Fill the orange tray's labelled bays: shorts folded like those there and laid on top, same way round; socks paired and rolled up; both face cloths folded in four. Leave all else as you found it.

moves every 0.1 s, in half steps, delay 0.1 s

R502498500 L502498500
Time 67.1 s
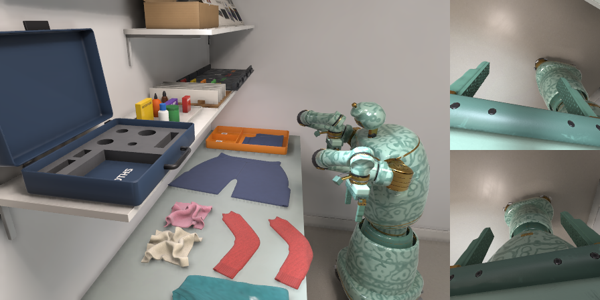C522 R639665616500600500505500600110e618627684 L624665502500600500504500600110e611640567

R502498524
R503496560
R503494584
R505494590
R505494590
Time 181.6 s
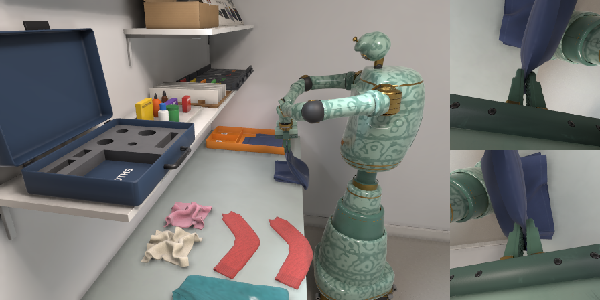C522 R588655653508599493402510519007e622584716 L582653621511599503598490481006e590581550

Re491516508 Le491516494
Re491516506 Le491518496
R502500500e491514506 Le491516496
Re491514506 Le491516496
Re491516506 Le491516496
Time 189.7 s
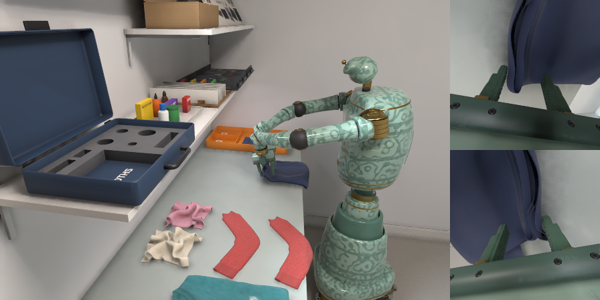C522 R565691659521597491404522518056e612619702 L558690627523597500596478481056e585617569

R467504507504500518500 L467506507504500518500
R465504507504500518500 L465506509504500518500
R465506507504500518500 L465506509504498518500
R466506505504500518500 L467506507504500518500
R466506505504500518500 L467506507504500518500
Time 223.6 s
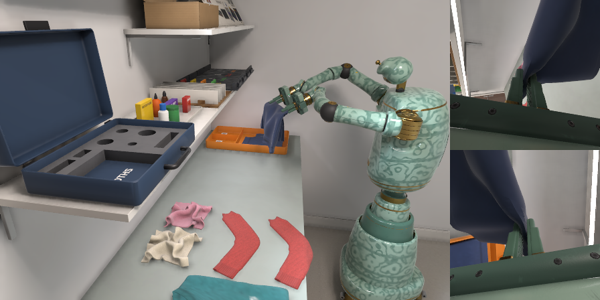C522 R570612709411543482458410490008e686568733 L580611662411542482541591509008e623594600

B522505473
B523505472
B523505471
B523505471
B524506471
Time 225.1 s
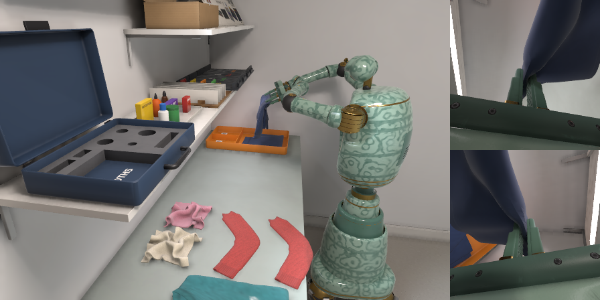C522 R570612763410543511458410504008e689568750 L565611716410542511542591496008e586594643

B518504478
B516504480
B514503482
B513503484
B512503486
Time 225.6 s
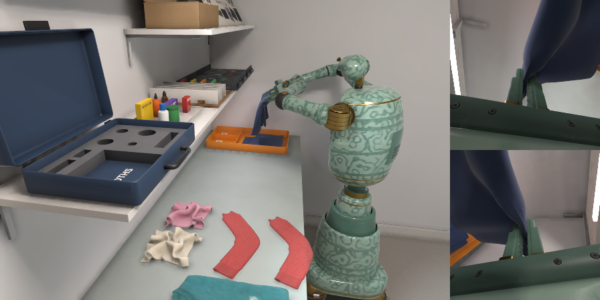C522 R573612776411543518458410507008e690568754 L564612729411542518542591493008e580594655

B510502488
B507502490
B505501493
B504501495
hold
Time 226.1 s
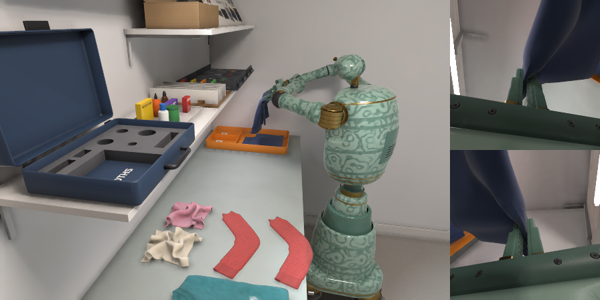C522 R575612783412543522458409509008e691568756 L564611737412542522541591491008e576594662

hold
hold
hold
hold
hold
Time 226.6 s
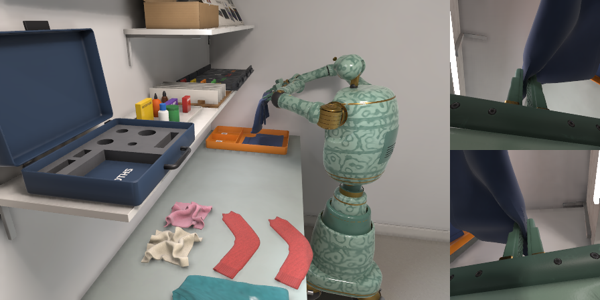C522 R575612784412543522458410509008e691568756 L564611737412542522541591491008e576594662

hold
E497490
E490469
E483446
E480437
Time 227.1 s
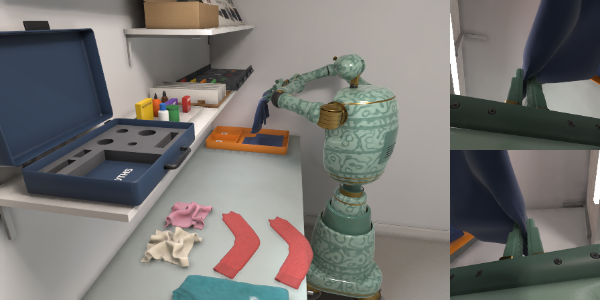C522 R575612784412543522458410509008e691568756 L564611737412542522541591491008e576594662

E484449
hold
hold
hold
hold
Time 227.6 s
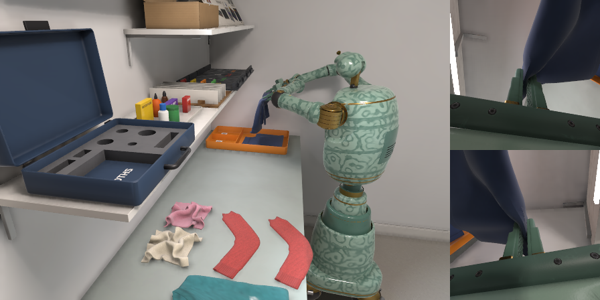C522 R575612784412543522458410509008e691568756 L564611737412542522541591491008e576594662

hold
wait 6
R487502502500500503500e490516505 L489504504500500503500
R474506509502500504500e481534510 L474508509502500504500
R467510514500500506500e478540510 L468512512503500505500
R468510515502500507500e475532504 L468510512502500507500
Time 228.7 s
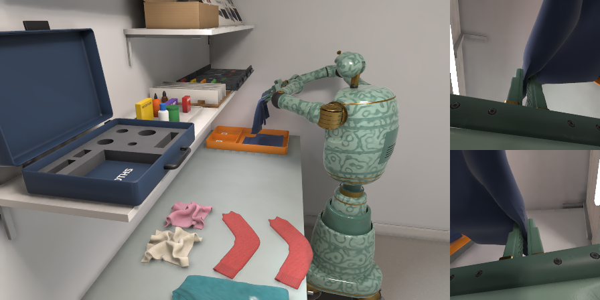C522 R572613784412541522459409509008e689571757 L561612738411541522540591491008e576596662

R471508512502500507500e473526500 L470508511500502506500
R471508512502500507500e467524498 L471508509500502506500
R470508513500502506500e466514494 L470510511502500507500
R468512512500502506500e457502486 L471512512503500505500
R468508512e447486469 L471508509502500504500
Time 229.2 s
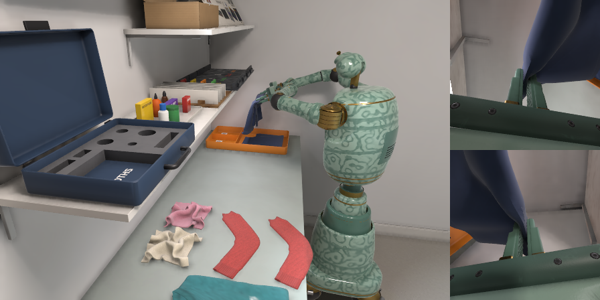C522 R564617788410537523464407508008e681578756 L553616742409536522535593492008e575598662

R468508509502500504500e442488466 L469510505502500504500
R468504509 L469508505502502504500
R468510509502502504500 L469512505
R468510509e462530485 L468510506500500503500e498502499
R469512508500500503500e461530481 L469510508502500504500
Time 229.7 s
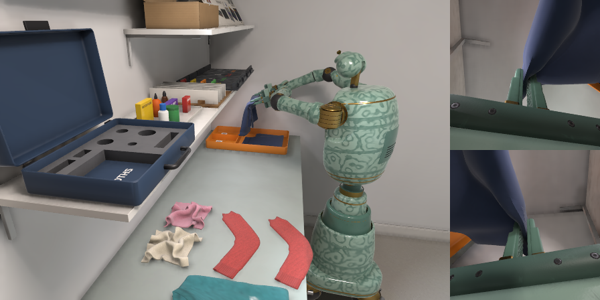C522 R555619791408533523468406507008e667577749 L544619744408533523532594493008e575598662

R473512506e468532485 L475512504
R479516503 L480518501
R487526502500502503500 L489526501
R494530500e501538511 L497530500
R504532501e511536518 L506532500
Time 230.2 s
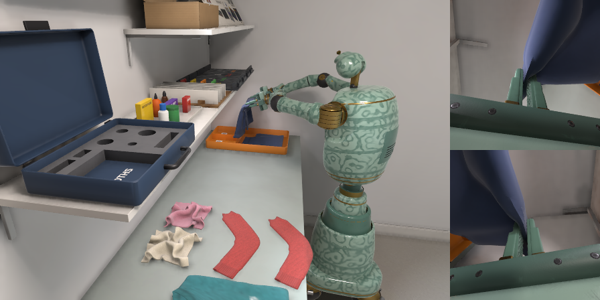C522 R548624792408532523469405507008e659585746 L537624746408531523531595494008e575600662

R508530499500500500500e517530517 L510532498
R512528495e521528521 L512532495
R514530493500498497500e520526520 L515532495498500499500
R517528496e521524518 L515530495
R517530496 L518530495500500497500
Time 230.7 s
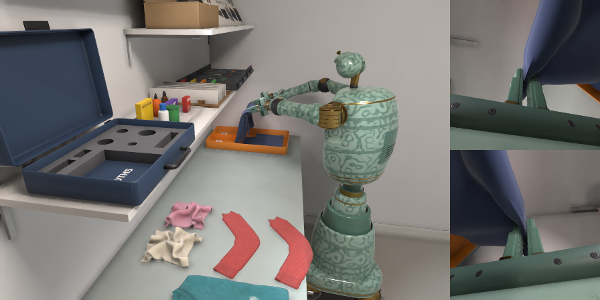C522 R551635792408533523468406507008e664594751 L540634746408532523531595493008e576606662

R515530495498500499500 L518530495500500497500
R515530495500500497500 L515532495
R517530496500500497500 L515530495500500497500
R519530493500500497500 L521528494498500496500
R521528494498500496500 L522528493498500496500
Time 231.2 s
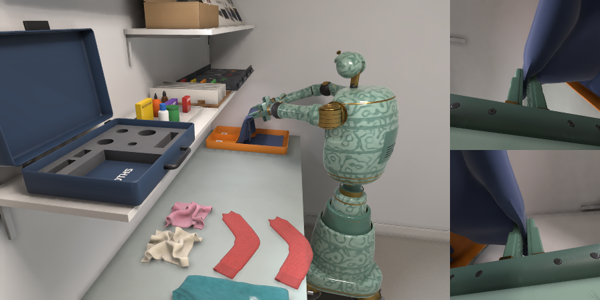C522 R555644791409535523465406507008e670601755 L544643745409535523534594493008e577611662

R521528494498500496500 L521528494498500496500
R521528494498500496500 L521530494498500496500
R521528494 L520528496500500497500
R514516496500500497500 L514516496500500497500
hold
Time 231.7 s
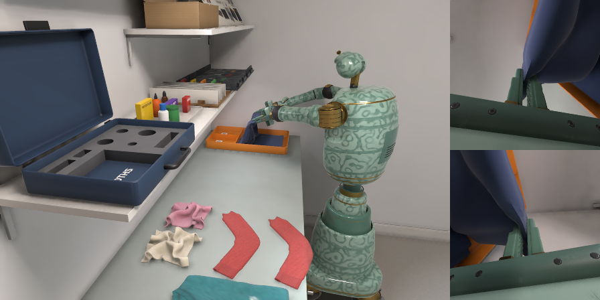C522 R560652790411539522462408509008e675606757 L549651743411538523537592492008e578615663

hold
hold
hold
hold
L500498500
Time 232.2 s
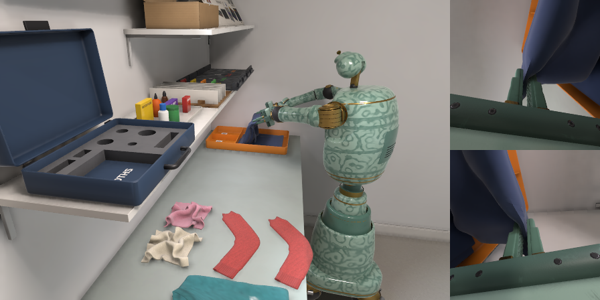C522 R560652790411540522461408508008e674605757 L549651743411539523538592491008e578615663

R500498500 L502498501
hold
hold
hold
R512502495 L512502495
R525506493500500497500 L525506493500500497500
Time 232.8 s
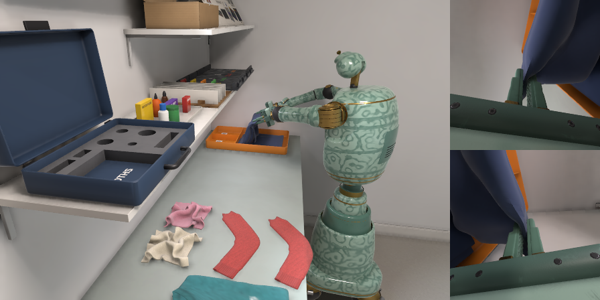C522 R560652790411539522461408508008e674605757 L549651744411539523538592491008e579615663

R531506492 L531506492e503502503
R531506492500500497500 L529506491500500497500
R529506491498500496500 L528508492500500497500
R528508492 L528508492498498496500
R528510492498500496500 L531510492498500496500
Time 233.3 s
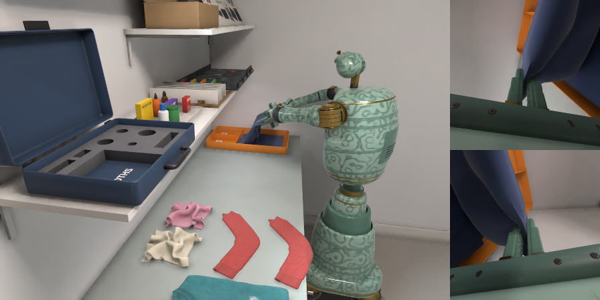C522 R567654788412542523459409509008e683607760 L556653742412541523540591491008e579616663

R528514492498500496500 L528514492498500496500
R528516492500500494500 L525516493498500496500
R526516491498500493500 L527516494498500493500
R527514494498500493500 L529514494498500493500
R527514494498498493500 L528514492500500494500
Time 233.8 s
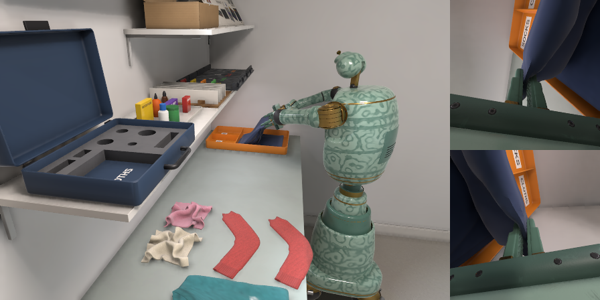C522 R574658786414546522455411510008e689608762 L564657740414546522545589490008e581619663

R528516492500500494500 L527516494500500494500
R527516494500500494500 L525516493498500493500
R525520493498500493500 L525518493498500493500
R524518494498500493500 L525520493498500493500
R524520491498500493500 L524520494498498493500
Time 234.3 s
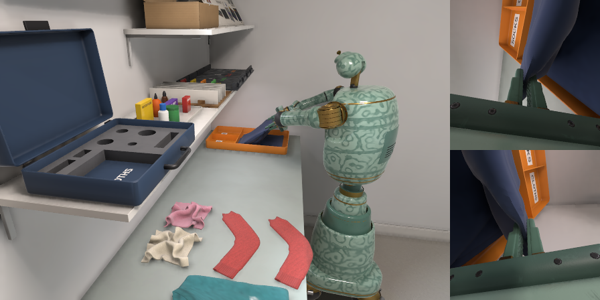C522 R581663785417551521450414511008e694608763 L571662738417551521550586489008e582623663

R525520493497500492500 L524520494498500493500e507504504
R525520496497500492500 L524518494498500493500
R524520494499500492500 L525518493498500493500
R524520491499500492500 L525520493499500492500
R525520493498500493500 L524520494499500492500
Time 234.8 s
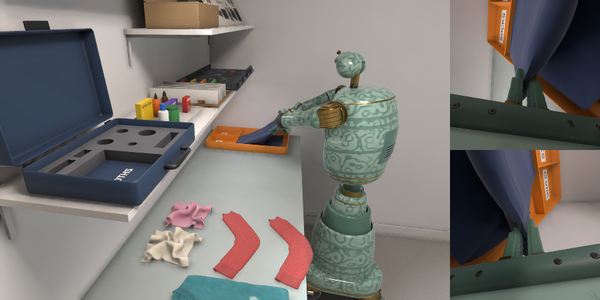C522 R588668783421557520444418513008e697607764 L577668737420557520556582487008e585625664

R524520494498500493500 L524522494498500493500
R521522494498498493500 L524522494498500493500
R521522494498498493500 L524522494498500493500
R521522494498500493500 L521522494500500494500
R522522493498500493500 L521522494500500494500
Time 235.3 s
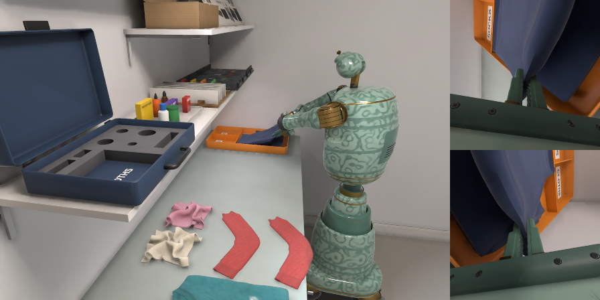C522 R594675782425563519438422514008e699607764 L583675736425563519561578486008e588629664

R522524493500500494500 L522522493498500493500
R521522494500500494500 L522522493498500493500
R520520496500500494500 L521520494500500494500
R514514496498500496500 L514512496
hold
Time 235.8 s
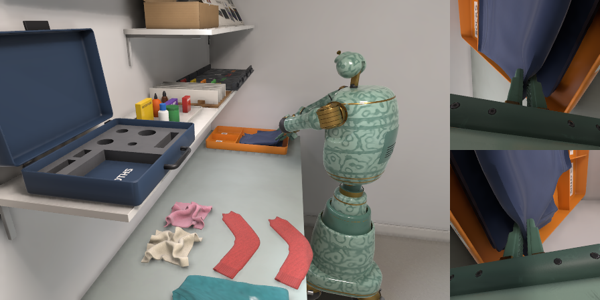C522 R599681781428567519435425514008e701608764 L588680734427566518565575486008e589631664

hold
hold
hold
R503502497 L503504497
R504508495 L505508497
R505512494 L505510497
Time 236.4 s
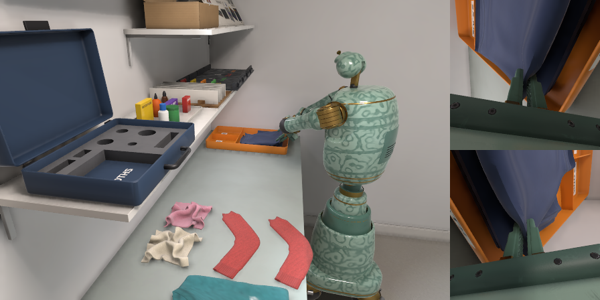C522 R600682780428567518434426515008e702609764 L589682734428567518565575486008e590632664

R505510497 L505510497
R505510497 L504510495
R504510495 L504510495
R504506495
L504502498
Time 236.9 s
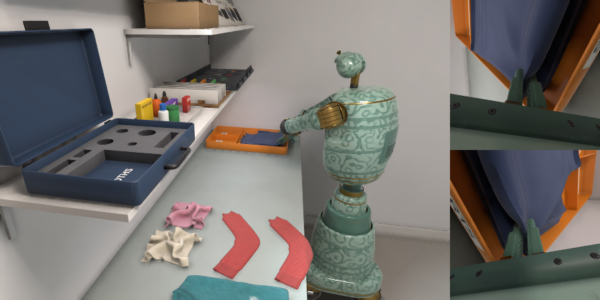C522 R601685780428567518434426515008e703612764 L590685733428566519565575486008e591634663

R501500498
hold
hold
R501500498500500500514 L501500498498500499514
hold
R501498498
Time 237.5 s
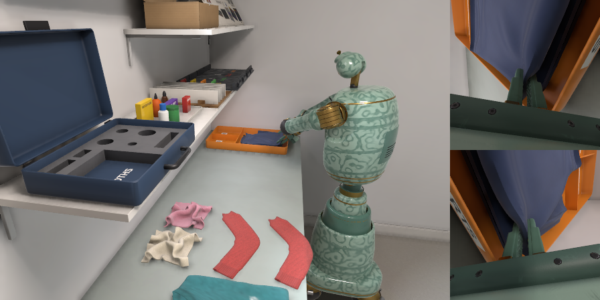C522 R601686779428567518435426515022e703612764 L590685733428567518565574485021e591634664

L500498497
hold
hold
hold
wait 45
R510494498500500497503 L510494498500500497503
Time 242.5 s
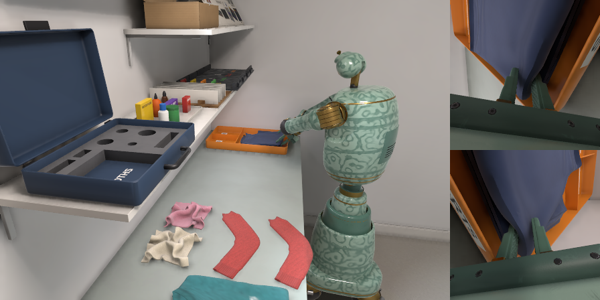C522 R601686779428567518434426515022e703612764 L590685733428567518565574485022e591634663

R520488496500500494500 L520488496500500494504
R524484494500500494500 L524484494
R522484493498500496500 L522484496498500496500
R521484494498500496500 L521482497498500496500e500490506
R520484496498500496500 L520480496498500496500
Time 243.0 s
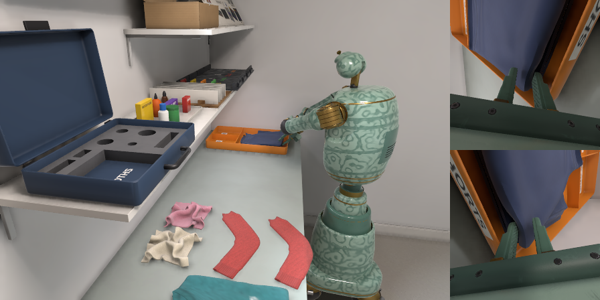C522 R607682778431570518431429515025e707607765 L596681732431570518569571485026e591633664

R518480495498500496500 L518480495500500497500
R518480495 L517480496500500497500
R517478493500500497500 L515480495
R514478493 L515478495
R512478495 L514478493
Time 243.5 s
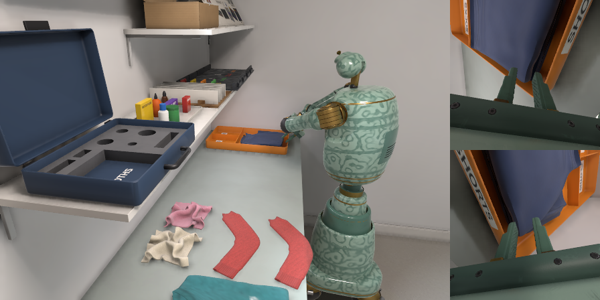C522 R611677777433572517430431516025e710603765 L600677731432572518570570484026e591632665

R514478493 L514478493500500500500
R515478495 L514478496
R515478495 L514476496e501478508
R512478495 L515476495e498470511
R512476495 L514478493e498468511
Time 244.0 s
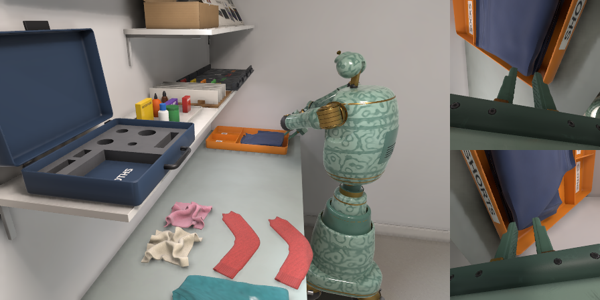C522 R615671776433572517430431516025e716599765 L604670729433572518570570484026e591627667

R514478493 L514478493e498468511
R514476493 L512476492e499466510
R514478491 L512476492e498464509
R511476491 L511476491e498462509
R511478491 L511478491e498462509
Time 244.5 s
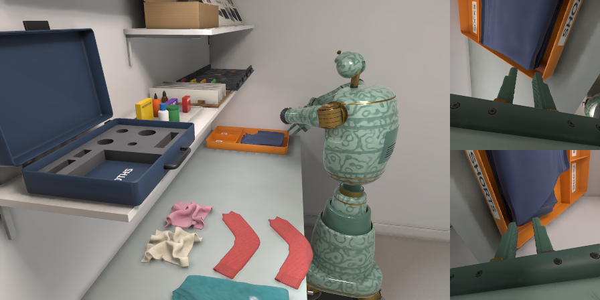C522 R618665774433572517430431516025e721596764 L607664728433572518570570484026e591618669

R509476492 L511476491e501460508
R511476491 L512476492e502462507
R512476492 L512476492e503462508
R511478491 L511478491
R511476491 L511476491
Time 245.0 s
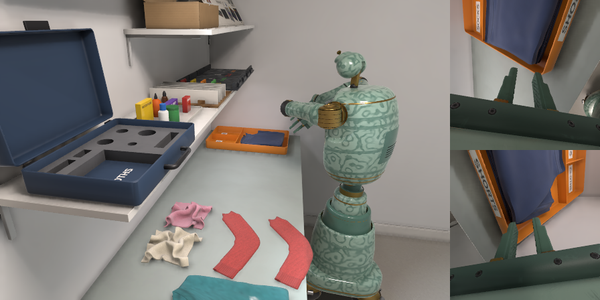C522 R621660772433572517430431516025e725594763 L610659726433572518570570484026e591609671

R511476491 L509476492
R511478491 L509478492
R507486495 L508486494
hold
hold
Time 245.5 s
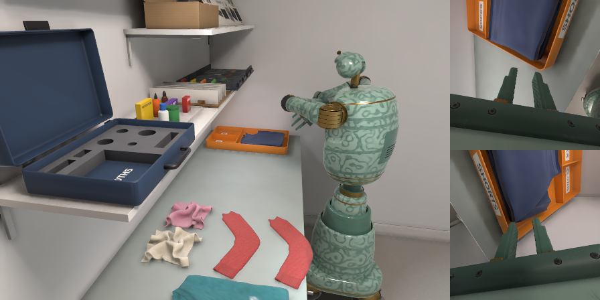C522 R623655770433572517430431516025e728592762 L612654724433572518570570484026e591602672

hold
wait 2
R509500492495512496503 L489500477498500493500e472484486
R519504487488524492504 L476504452498500487503e447476472
R523504483487528491500 L468504440496500486500e435484462
R524504484487528491500 L469504441495500485500e438496459
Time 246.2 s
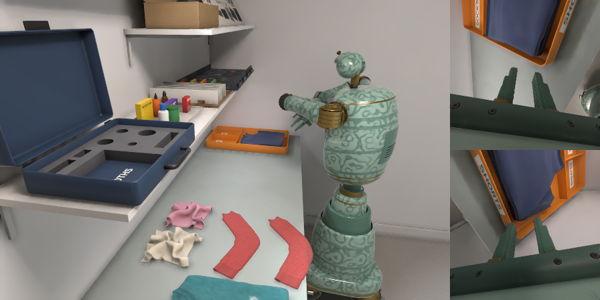C522 R625655769438575520430434528029e729592762 L609655718437576517574565483029e583599667

R526504486485530490500 L471504442495500485500e440502456
R524504484485530490504 L469504441495500485500e437506450
R523504483486528488500 L469506441495500485500e441510449
R524504484486530488500 L469506441495498485504e442512444
R524504484485530490500 L469504441495498485500
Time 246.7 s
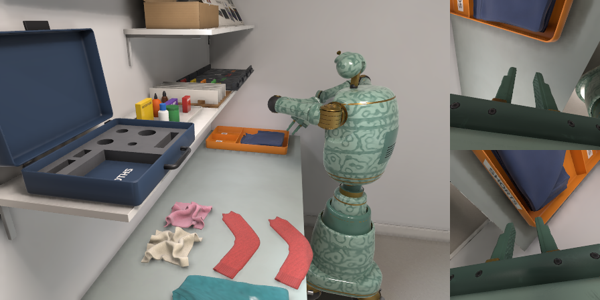C522 R632657764451583525436446554033e727589762 L600656703449585514582553480029e567601654

R526506483485528490504 L471504440495500485505
R526504483485528490500 L472504441495500485500
R526504483485530490500 L471504442495500485500
R524504481485530490500 L471504442495500485500e461524426
R523504483485528490503 L471504442495500485503
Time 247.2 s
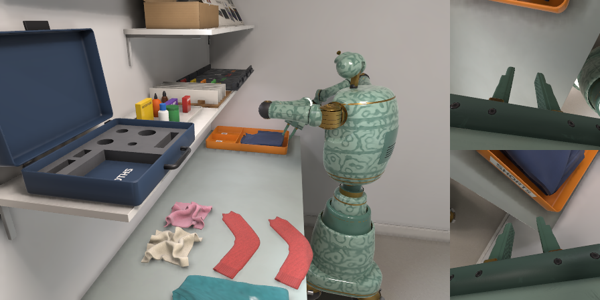C522 R638658760464590525449458575037e726587762 L593657689460591511588541478034e556604640

R523502483485528490500 L471504442495500485500
R526504483486528488500e493500502 L472504444496500486500
R527504481486530488500 L472504444496500486500
R524504481485530490504 L472504441495500485503
R523502480485528490500 L472504441495500485500
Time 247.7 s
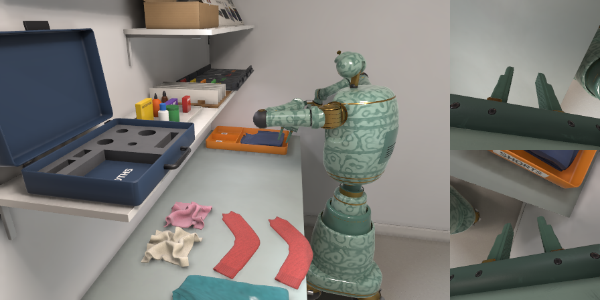C522 R645659755480596519471475592044e723585762 L584659672475597507594526476040e547610614

R524502481485528490500 L472504444495500485500e494518413
R524504481487530491500e502502501 L472502444496500486500
R524504481487530491504 L472502444496500486500
R526502480485528490500 L471502442495500485500
R524502479485528490500 L472504441496500483504
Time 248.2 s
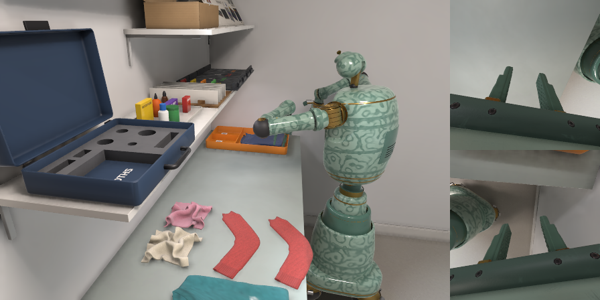C522 R651660751491599511493488599048e723584762 L577660658487599504596513475040e547613594

R524502479485530490500 L474504442496500483500
R521502482487528491500 L474502448496500486500
R515502489492516493500 L484500467
L494500489498500499500
R500498500498500499500
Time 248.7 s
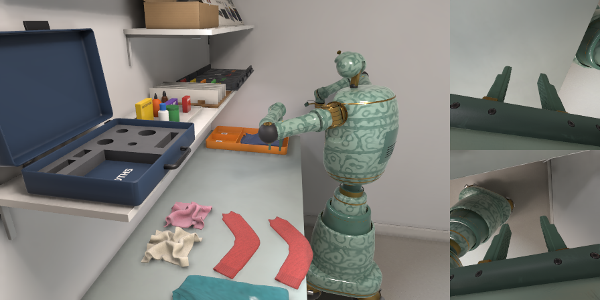C522 R656661746500600501517499599048e723583762 L570661645500600501597500475044e551612575

hold
hold
R501500498 L501498498
hold
hold
hold
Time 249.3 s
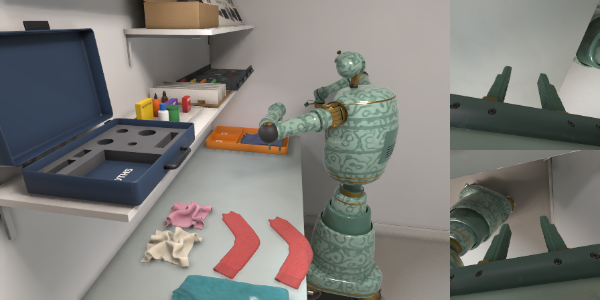C522 R656661746500600500517500599048e723583762 L570661645500600500597500475044e551611575

hold
hold
L500500500
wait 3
B500502501
B499506503
B497510505
B496514507
L500500497 B495518509
